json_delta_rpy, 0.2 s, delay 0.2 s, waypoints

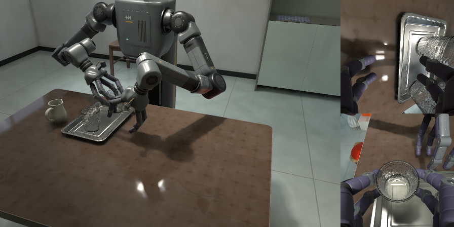R 449 55 99, -2 74 -68, 100 6 4, 66, tips 22 -42 175, 22 43 176, -22 42 176, -22 -41 175. L 557 167 63, 3 -49 -87, 6 -87 49, 94, tips 22 57 175, 22 -57 176, -22 -57 176, -22 56 176. Camera 1467 781 712, -80 -34 -49, -41 91 2

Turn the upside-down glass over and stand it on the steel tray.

{"right": {"position": {"x": -0.7, "y": -0.8, "z": -23.8}, "grip": 0.34, "thumb": {"thumb_x": -0.2, "thumb_y": 20.0, "thumb_z": -5.1}, "index": {"index_x": 0.0, "index_y": -33.1, "index_z": -8.7}, "middle": {"middle_x": 0.0, "middle_y": -32.2, "middle_z": -9.2}, "ring": {"ring_x": 0.0, "ring_y": 31.6, "ring_z": -8.2}}, "left": {"position": {"x": 0.1, "y": 0.1, "z": -1.2}, "grip": 0.42, "thumb": {"thumb_x": 0.0, "thumb_y": -17.0, "thumb_z": 0.1}, "index": {"index_x": 0.0, "index_y": 16.4, "index_z": 0.0}, "middle": {"middle_x": 0.0, "middle_y": 15.8, "middle_z": 0.0}, "ring": {"ring_x": 0.0, "ring_y": -15.7, "ring_z": 0.0}}}
